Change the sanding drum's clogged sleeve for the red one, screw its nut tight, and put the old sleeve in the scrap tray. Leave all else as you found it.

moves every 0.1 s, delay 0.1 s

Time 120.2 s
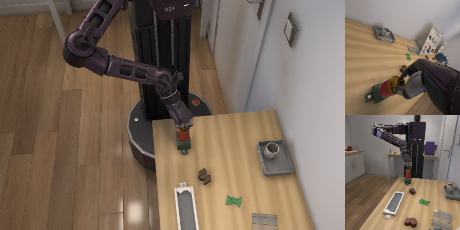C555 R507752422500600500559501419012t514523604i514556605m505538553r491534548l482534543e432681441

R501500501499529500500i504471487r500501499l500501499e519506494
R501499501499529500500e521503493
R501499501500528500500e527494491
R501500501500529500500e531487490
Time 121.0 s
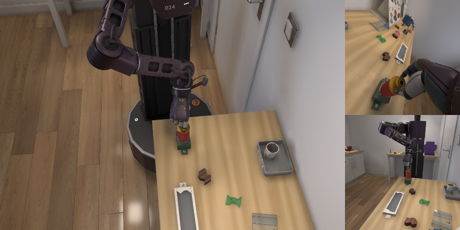C555 R507752422500600500487500401012t510523604i514556605m505538553r491535547l482535543e452675435

R500499501500515500500e523485500
R500499501500511500500e518487501
R500499501500510500500
R500499501500510500500t511531487r500501500e512496501
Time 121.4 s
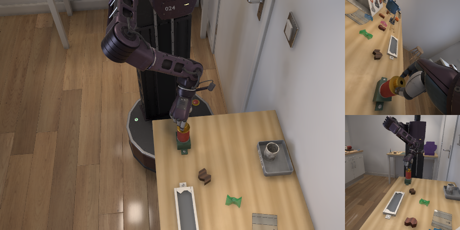C555 R507752422500600500462500408012t510523604i514556605m505538553r491535547l482535543e464668435

R500499501500510500500
R500499501500510500500e512495501
R500499502500499500500t514531486e499500500
hold
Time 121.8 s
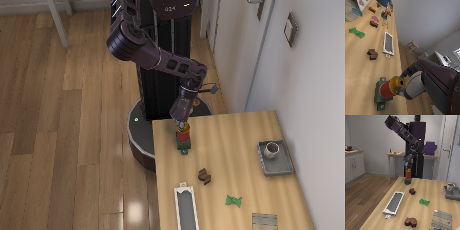C555 R507752422500600500451500413012t508523604i514556605m505538553r492536547l482535543e467666435

hold
hold
hold
Rt513528489i503475489
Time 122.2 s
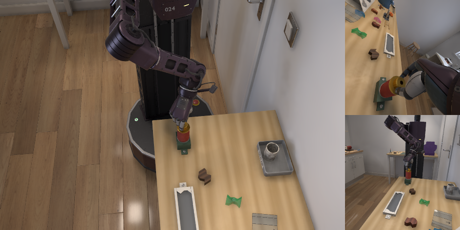C555 R507752422500600500456500410012t509523604i514556605m505538553r492536547l482535543e466667435

Rt506512497i500489497e506495501
Rt500499500i500501500
R501499502500502500500t500497500i501503500e506494501
Rt500496500i501504500e505495501
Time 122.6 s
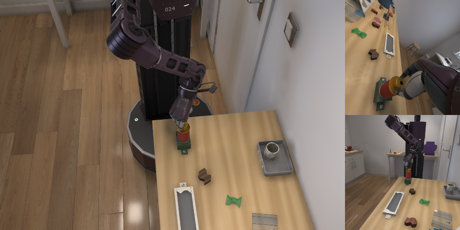C555 R507752422500600500456500410013t509522604i513557605m505538553r492536547l482535543e467665435

R501498501t502485500i500514500m500499503r500498502l500499503
R501489501t503475500i500527500m500500505r500497503e503486502
R500478503499499499500t503472498i499527498m500500505r500499505l501498505e501475504
R495467511497499496500t502481498m500500505r500500503l500500503e492467506
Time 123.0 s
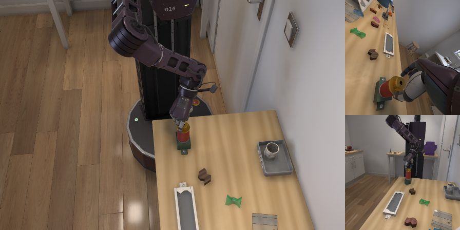C555 R507751422500600500454500411034t510508605i514572606m505537555r492534549l482534545e468662436

R490461522496500492500m500499504r500500502
R485460531494500488500m500499504r500500502l500500501e474467509
R483466534492500486500l500500501e478469510
R485475529494500488500r500500502e483479509
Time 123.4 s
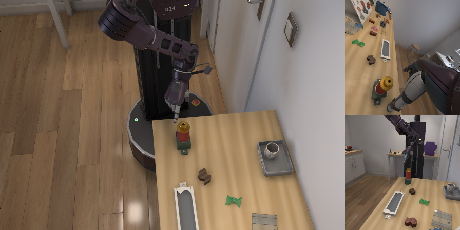C555 R503734430514599493455500411059t512490603i513586605m505536562r492534553l482534548e460646440

R490483521496500491500r500500502l500500501e482490504
R496491510
R499497503l501499502
Rr500500501
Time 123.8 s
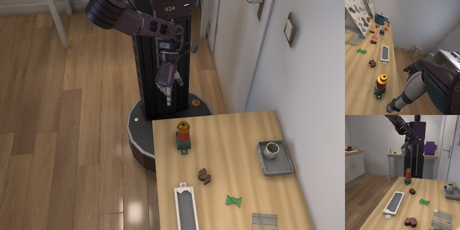C555 R499728437524596488455500411059t512490603i513586605m505536562r492534555l482534549e455643441

R501500501l500499501
hold
hold
Rl501500500
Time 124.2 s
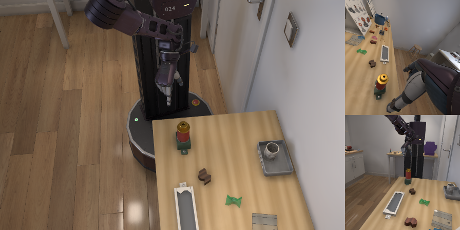C555 R499728437524596488455500411059t512490603i513586605m505536562r492534556l482533550e455643441

hold
hold
hold
hold
